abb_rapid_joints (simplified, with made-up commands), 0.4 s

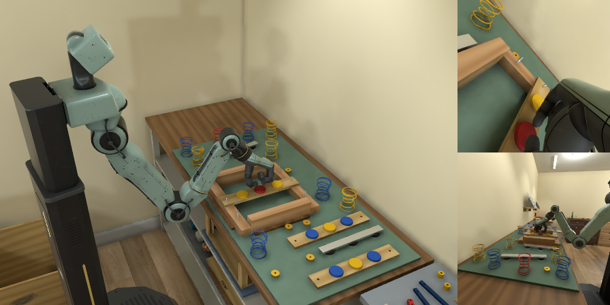R joints 18 24 124 -5 -109 -16, 588 -182 77, -5 -21 -98, 98 -18 -1, 7, tips 23 36 127, 24 73 129, 8 52 83, -13 49 74. Torso joints 505. Camera -312 -1288 1112, 48 71 -52, 83 -56 -1
MoveAbsJ [18.2,23.6,123.5,-5.4,-109.1,-16.0], v10, fine, tool0;
g_MoveTo 6.7;
Set_thumb [22.5,36.4,127.1];
Set_index [24.1,72.5,129.0];
Set_middle [7.9,51.8,83.4];
Set_ring [-13.4,49.3,73.8];
Set_torso [504.5];

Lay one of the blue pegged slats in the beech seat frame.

g_MoveTo 0.4;
Set_thumb [22.3,41.1,128.9];
Set_index [24.7,66.5,130.9];
Set_middle [7.8,52.0,90.0];
Set_ring [-13.5,48.8,79.5];
